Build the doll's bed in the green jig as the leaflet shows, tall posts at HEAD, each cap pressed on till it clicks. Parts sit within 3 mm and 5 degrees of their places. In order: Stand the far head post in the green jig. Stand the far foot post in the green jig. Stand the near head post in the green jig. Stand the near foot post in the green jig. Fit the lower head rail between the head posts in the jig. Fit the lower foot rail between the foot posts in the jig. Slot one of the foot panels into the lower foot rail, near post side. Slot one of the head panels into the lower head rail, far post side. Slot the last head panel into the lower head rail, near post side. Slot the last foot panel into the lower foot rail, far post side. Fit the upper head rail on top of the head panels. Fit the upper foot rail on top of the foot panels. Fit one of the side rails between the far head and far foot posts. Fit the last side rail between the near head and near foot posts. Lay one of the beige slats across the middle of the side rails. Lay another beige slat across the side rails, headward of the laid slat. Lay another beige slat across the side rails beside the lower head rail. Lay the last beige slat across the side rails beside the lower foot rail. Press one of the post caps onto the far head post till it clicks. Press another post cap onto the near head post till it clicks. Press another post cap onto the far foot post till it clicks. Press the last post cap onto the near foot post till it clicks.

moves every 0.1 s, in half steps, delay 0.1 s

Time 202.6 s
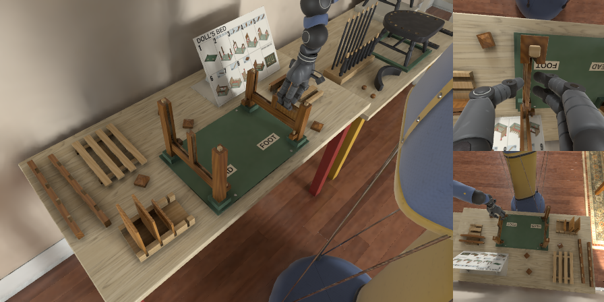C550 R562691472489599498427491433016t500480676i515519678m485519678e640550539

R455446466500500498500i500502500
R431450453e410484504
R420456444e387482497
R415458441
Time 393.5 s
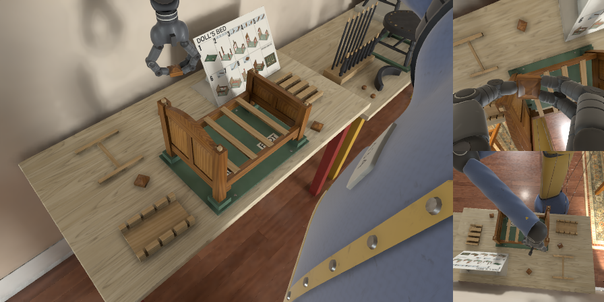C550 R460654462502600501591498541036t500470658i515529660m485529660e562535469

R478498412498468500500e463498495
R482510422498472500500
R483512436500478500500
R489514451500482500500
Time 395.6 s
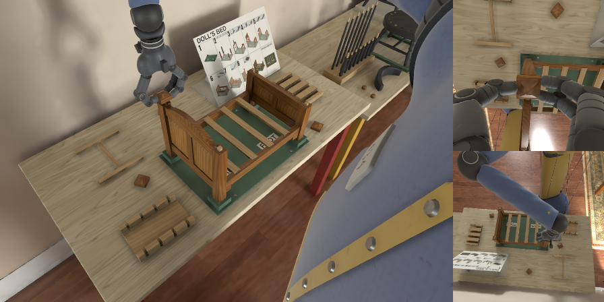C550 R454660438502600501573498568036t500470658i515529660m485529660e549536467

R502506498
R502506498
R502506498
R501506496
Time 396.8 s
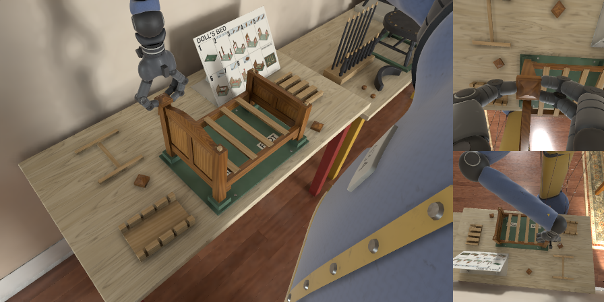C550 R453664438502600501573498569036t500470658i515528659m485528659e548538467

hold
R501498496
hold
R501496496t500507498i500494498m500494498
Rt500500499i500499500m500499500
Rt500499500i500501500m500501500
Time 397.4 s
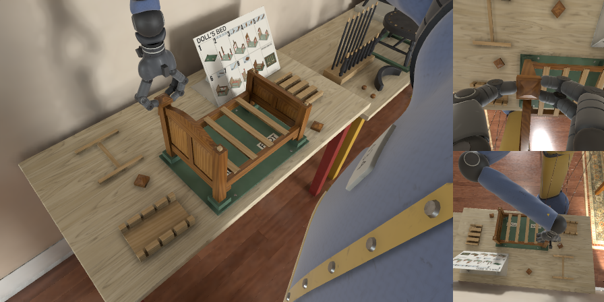C550 R453663438501600501573498568037t500470658i515529659m485529659e548538467

Rt500498500i500502500m500502500
Rt500497501i500504500m500504500
Rt500497500
Rt500497500
Ri500502500
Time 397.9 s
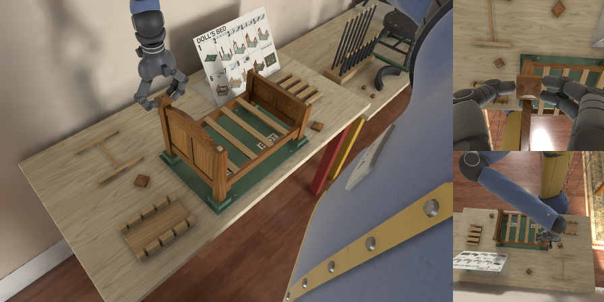C550 R453663438502600501573498568045t500465658i515533659m485533660e548538467

R502484498i500501501m500501501
R502462498i500501501
R499446494502502500500
R497440490502506500500e498462500
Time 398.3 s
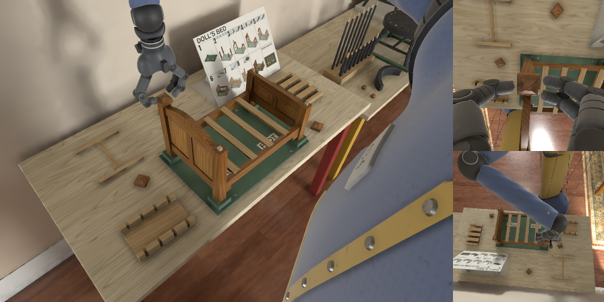C550 R454659438501600501573498568048t500464658i515534660m485534660e549537467

R485448478500512500500e479454497
R464462456500520500500e450454490
R449486438500528498500t500500501e427468485
R442508431500532498500e415494481
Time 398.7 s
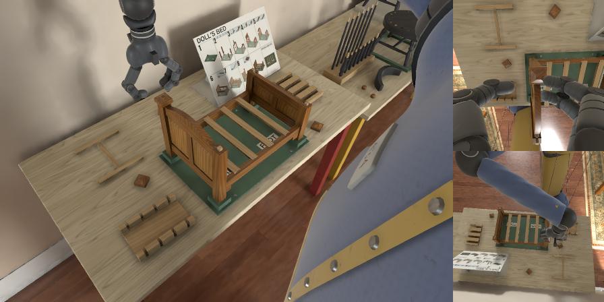C550 R448649432501600501581498559048t500464658i515534660m485534660e544527466

R445528435500536500500e425518482
R452540444500538500500e433530483
R463552450500538500500e441538484
R466558454500536502500
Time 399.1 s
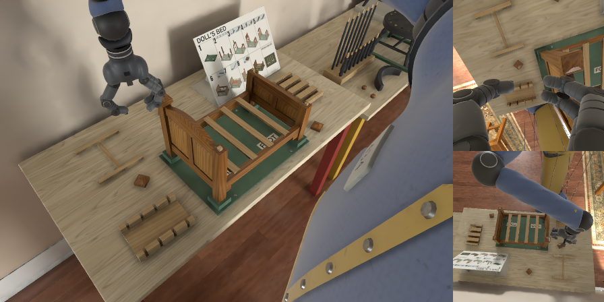C550 R437657419503600501594497535048t500464659i515534660m485534660e527529462

R471572461500536502500
R475588467500536502500
R480598474500532502500
R488604483500528502500e469566482
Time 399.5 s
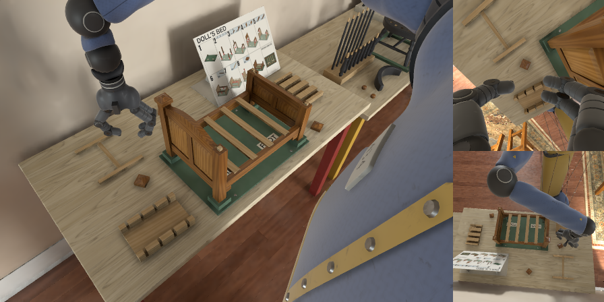C550 R431675411503600500600497508048t500464659i515534660m485534660e516540457

R494606489500524502500e476562483
R497606492500522502500
R501604496500520502500
R502604498500518502500
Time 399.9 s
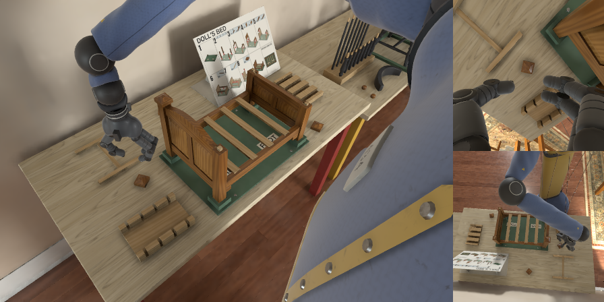C550 R429698409503600499599497490048t500464659i515534660m485534660e509554453

R502596500500516502500
R502580500500514502500e502568484
R502560498502510502500
R504542497502506502500
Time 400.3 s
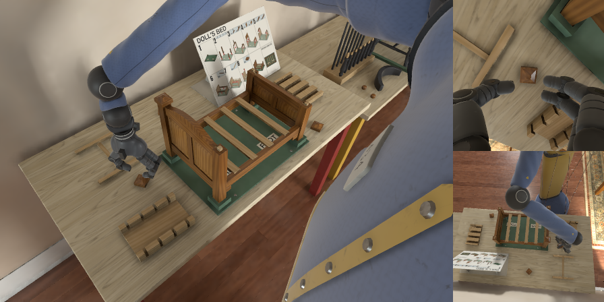C550 R429718409503600499597497478048t500464659i515534660m485534660e507568449

R502524498500504502500
R502512498
R502506498
hold
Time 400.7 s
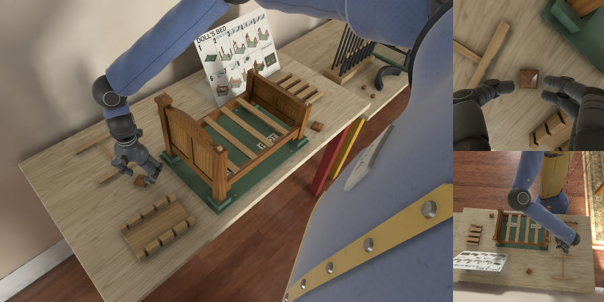C550 R429724409502600499597497475048t500464659i515534660m485534660e507573447

hold
hold
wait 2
R502516498502502500500
R502534500
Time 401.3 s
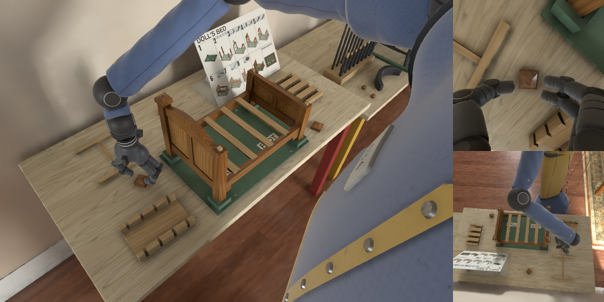C550 R429725409502600499597498475048t500464659i515534660m485534660e507574447

R502538498500502502500
R500528498
R502514498
hold
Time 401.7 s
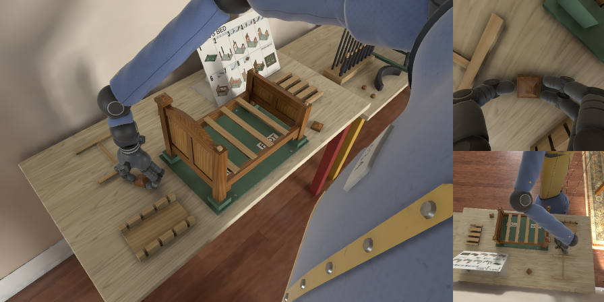C550 R429733409502600499597498474048t500464659i515534660m485534660e507578445

R502498498
Rt500503500i500496500m500496500
Rt500504500i500495500
Ri500495500m500495500
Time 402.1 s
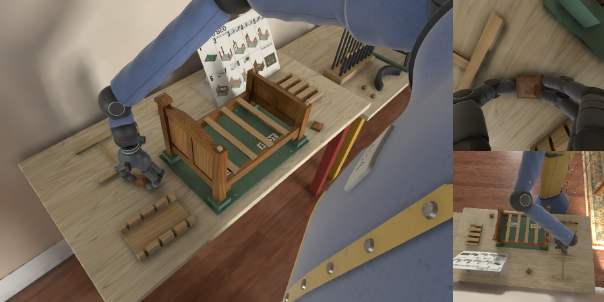C550 R429733409501600499597499474044t500466659i515533660m485532660e507579445

Rt500506500i500495500m500495500
Rt500501500i500495500m500495500
Rt500503499i500498499m500498499
Rt500509496i500494497m500494497
Rt500514493i500490495m500490495
R500494498t500515493i500489495m500489495
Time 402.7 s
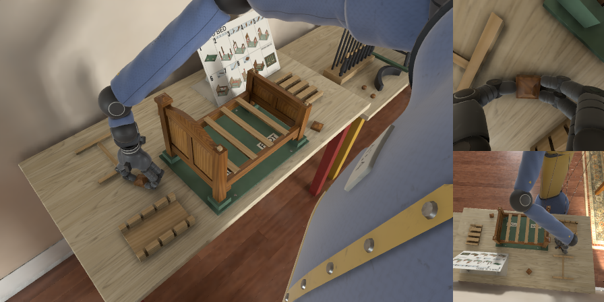C550 R429733409501600499597499474037t500469658i515528660m485529660e507579445

R500476498t500515494i500488495m500488495
R502454498500498500500
R502428498500496500500e504458516
R502408498500496500500
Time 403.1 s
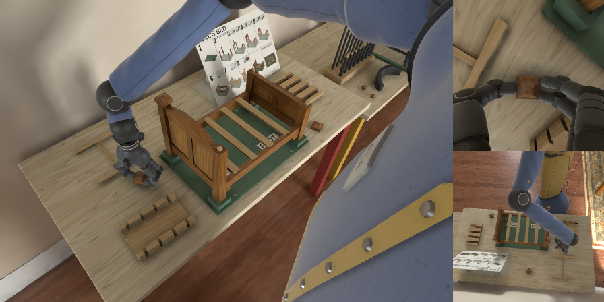C550 R429726409501600499597499475036t500470658i515528660m485529660e508576447

R500394498500494498500
R501392496500494498500
R501390496500494498500
R505390495500492498500e513440519
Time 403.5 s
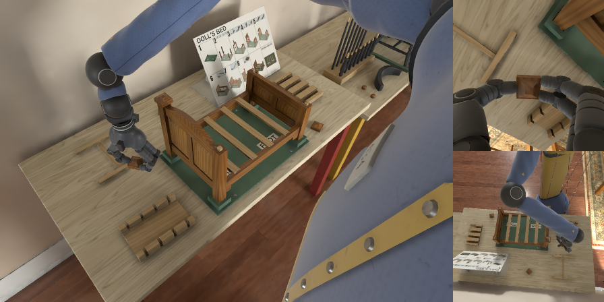C550 R429707409501600500598499478036t500470658i515528660m485529660e511564452

R507390495500492498500e512438517
R511392492500492498500e516440516
R515392490500490498500
R521394489500488498500
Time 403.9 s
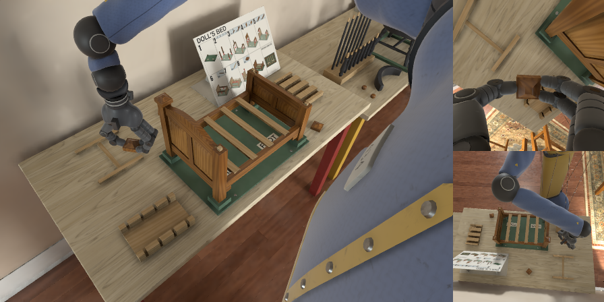C550 R431681408501600500599499485036t500470658i515528660m485529660e515550456

R530396486500484498500
R540402483500482498500
R555418477500478498500
R569436473500474498500e544460514
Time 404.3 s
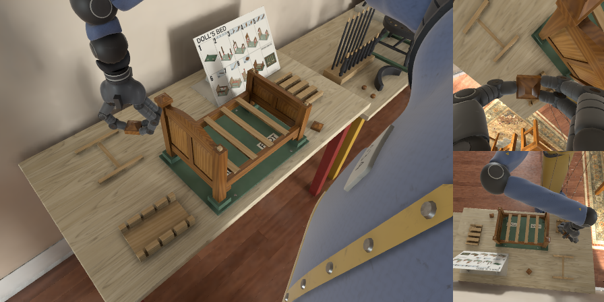C550 R439660406501600500600499497036t500470658i515528660m485528660e522539460

R584460467500472498500e542450513
R594480463500468498500e546462514
R600492463500466498500e559488516
R602496466500466498500e563502516
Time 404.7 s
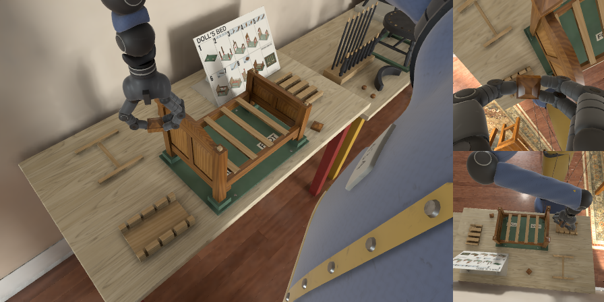C550 R457653400501600501598499520036t500470658i515528660m485528660e532529463

R603500468500464498500e567506515
R601502471500464498500e564508514
R595504473500464498500e564512512
R588506476500466498500e562512510
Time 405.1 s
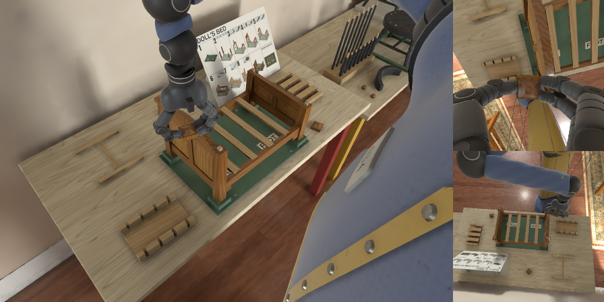C550 R477653395500600501591499542036t500470658i515528660m485529660e545530466

R576512480500472498500e553520507
R558510484500476498500e545514506
R541510487500482498500
R527510490500486498500
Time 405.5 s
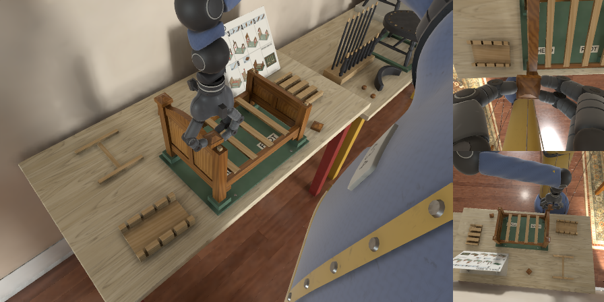C550 R494655391501600501578499563036t500470658i515528660m485529660e555533468

R519510493500490498500
R511510494500494500500
R507506495
R503502496500498500500
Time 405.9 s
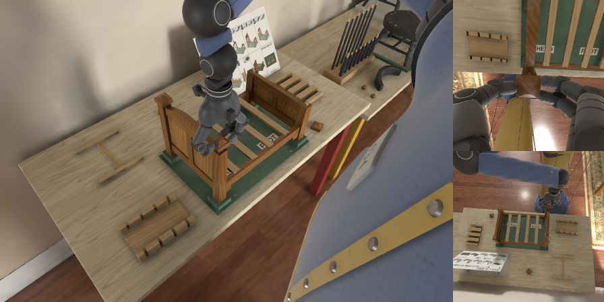C550 R498658390501600501573498568036t500470658i515528660m485528660e558535468

hold
R500498498
hold
hold
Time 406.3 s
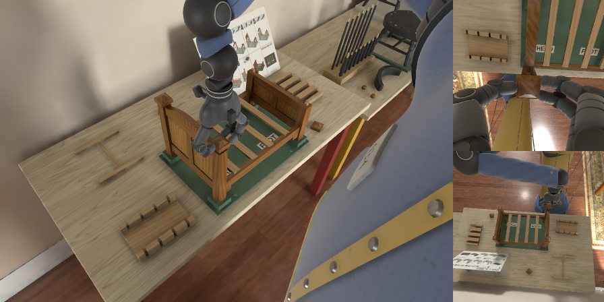C550 R498659390501600501573498568036t500470658i515528660m485528660e558535468

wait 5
R501498496
hold
hold
hold
R499500496
R502504498
R502506498
R502508498
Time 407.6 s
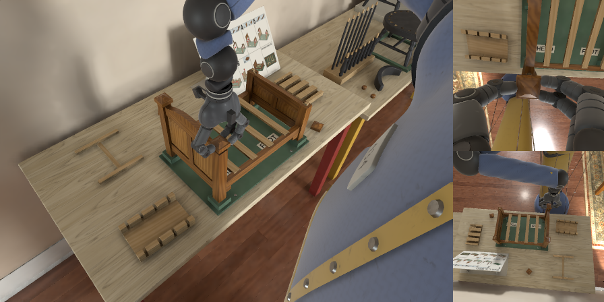C550 R498659390501600501573498568036t500470658i515528660m485528660e558536468

R502508498
R501508496
R501506496
R499506496
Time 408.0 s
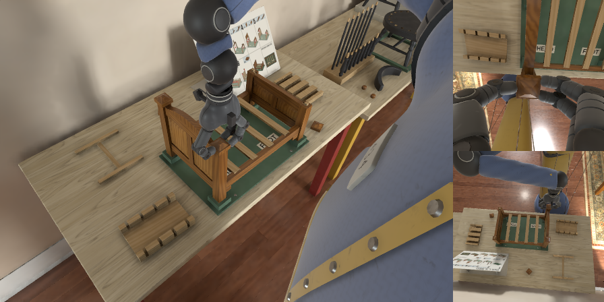C550 R498662390501600501573498568036t500470658i515528660m485528660e558537468

R499506496
R500508498
R502510498
R501512496
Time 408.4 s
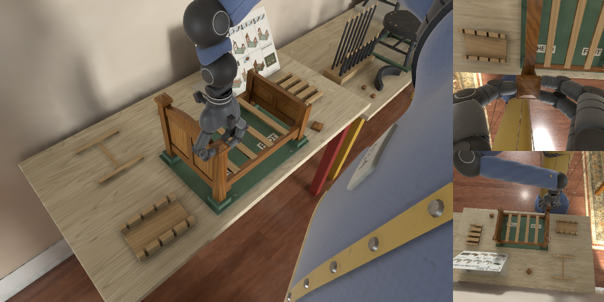C550 R498663390501600501573498568036t500470658i515528659m485528659e557538468

R501512496
R502494498
hold
hold
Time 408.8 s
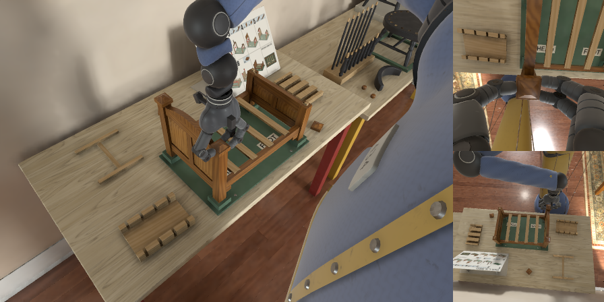C550 R498663390501600501573498568036t500470658i515529659m485529659e558538468

hold
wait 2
R499494496t500509497i500492498m500492498
Rt500501500i500498500m500498500
Rt500499500i500501500m500501500
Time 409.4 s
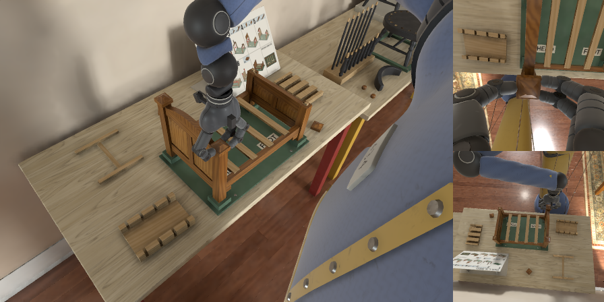C550 R498663390501600501573498568036t500470658i515529660m485529660e558538468

Rt500498499i500502499m500502499
Rt500497499i500503499m500503499
Rt500497500i500504500m500504500
Rt500497500
Rt500498501
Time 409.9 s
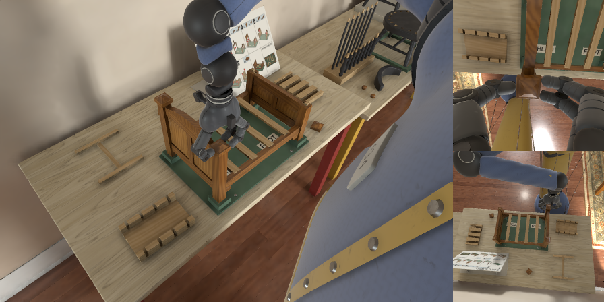C550 R498663390501600501573498568044t500466658i515532659m485532659e558538468

hold
hold
R501490496
R501468496
R501452496
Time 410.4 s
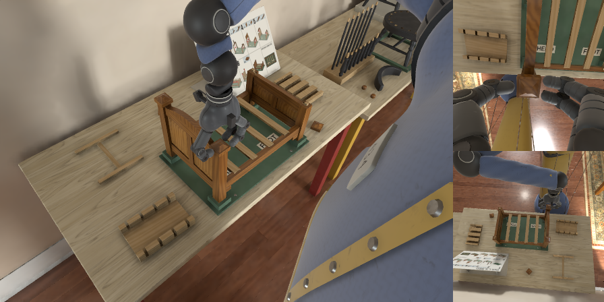C550 R498661390501600501573499568048t500464659i515534660m485534660e558538468

R502450498500504500500
R496456503500510500500
R490462517500520500500
R480470535500530498500e531480502
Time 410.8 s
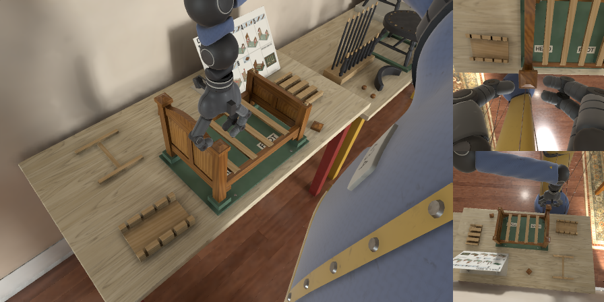C550 R498652391501600501575499566048t500464659i515534660m485534660e561533469

R471474552500536498500e534482502
R461478568500538500500e536488501
R456482578502538500500e534494502
R453484585502538500500e524494501
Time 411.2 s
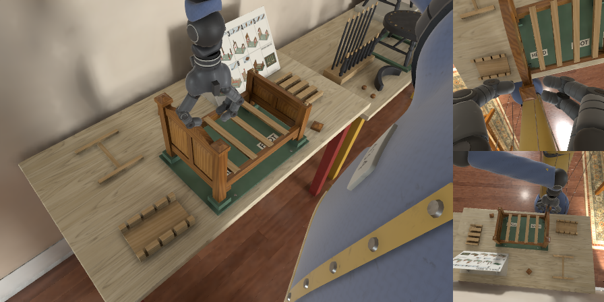C550 R491647402502600500589499545048t500464659i515534660m485534660e567529469

R451490587502536500500e518496502
R451498587500536500500e510500501
R453506587502538500500e504508501
R453510587502538502500e496506501
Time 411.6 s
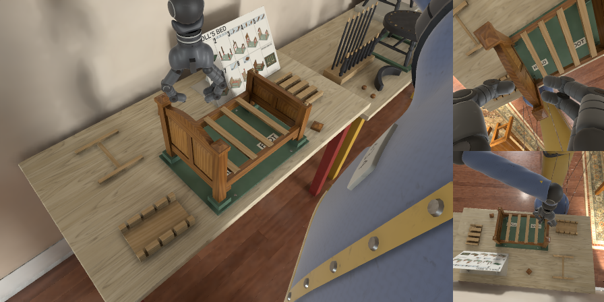C550 R479646424503600499599498514048t500464659i515534660m485534660e569528469

R453514585502538502500e488506500
R453518587502536502500e480506501
R453522585502536502500
R451524585502538502500
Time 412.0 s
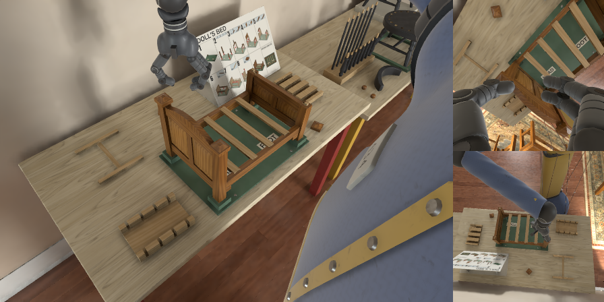C550 R468650444502600499599497486048t500464659i515534660m485534660e566529469

R453528585502538502500
R453528585502536502500
R453530585502536502500e451514496
R452534583504538501500
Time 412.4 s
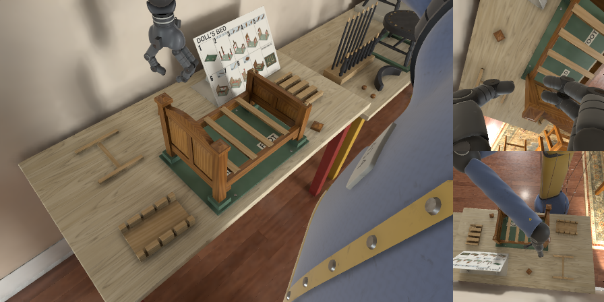C550 R457657463502600498591497458048t500464659i515534660m485534660e558532468

R454536579504538501500
R457542574502536502500
R461548570502536502500
R464558563502538500500
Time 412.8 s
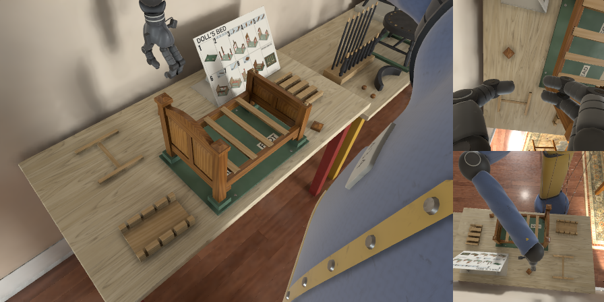C550 R447666481502600497576497435048t500464659i515534660m485534660e547536467

R469566555504538499500
R472572548504536501500
R475580542502536502500e437560478
R480588535502538502500e436564472
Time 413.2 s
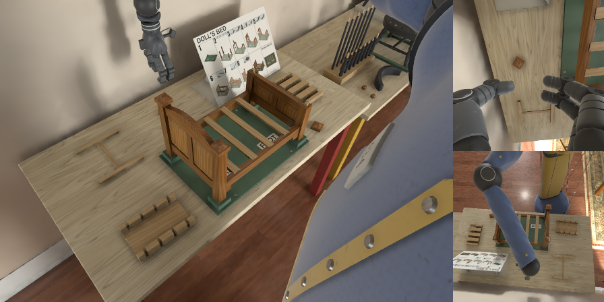C550 R440681493502600497554497416048t500464659i515534660m485534660e534546463

R483596526504538501500
R486600518504536501500
R493604509502532502500
R496598503502530502500
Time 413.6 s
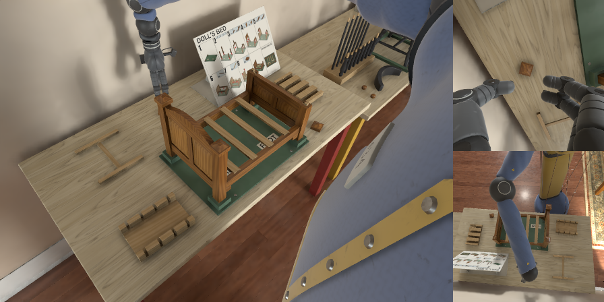C550 R436703500501600497528497404048t500464659i515534660m485534660e522560457

R500584498502524502500
R501564494502518502500
R501544494502512502500
R501528496502508500500
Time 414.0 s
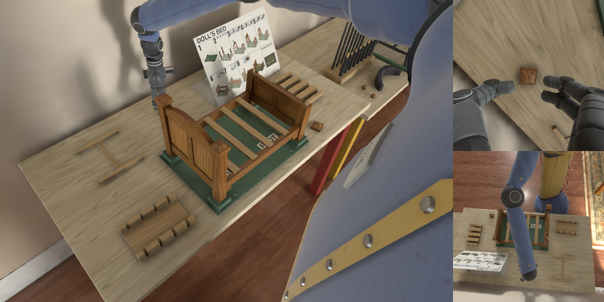C550 R436720500500600497512497401048t500464659i515534660m485534660e515574451

R501514496502504500500
R501504494502502502500
R503500496
hold
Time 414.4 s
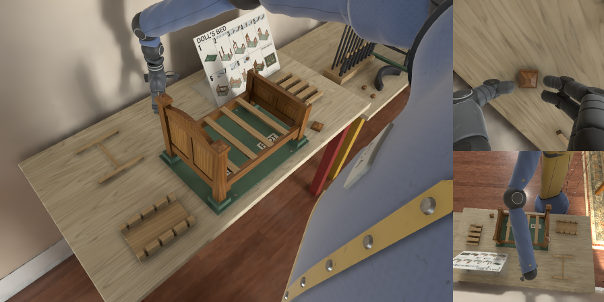C550 R436724500500600498509498400048t500464659i515534660m485534660e514577449

R499498496500500500500
hold
R501496496
hold
